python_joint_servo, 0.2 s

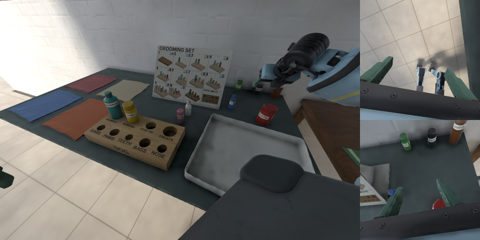R joints 142 104 -87 117 -121 89 -123, 409 -648 165, 43 -50 -75, -76 -65 0, 70. L joints 152 46 -97 109 -68 97 -117, 472 215 181, 0 0 -100, 0 -100 0, 110. Torso joints 295. Base. Head -35 41. Camera 216 -49 403, 61 -44 -66, -58 -81 0
right.servo_j([2.479, 1.815, -1.523, 2.037, -2.107, 1.547, -2.148])
right.gripper.move(0.070)
left.servo_j([2.648, 0.806, -1.687, 1.895, -1.182, 1.686, -2.048])
left.gripper.move(0.110)
torso.move(0.295)
base.move(0.000, 0.000, 0.000)
head.move(-0.619, 0.721)

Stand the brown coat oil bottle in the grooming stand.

right.servo_j([2.463, 1.836, -1.539, 1.927, -2.153, 1.484, -2.192])
left.servo_j([2.647, 0.806, -1.689, 1.896, -1.183, 1.684, -2.049])
head.move(-0.617, 0.721)
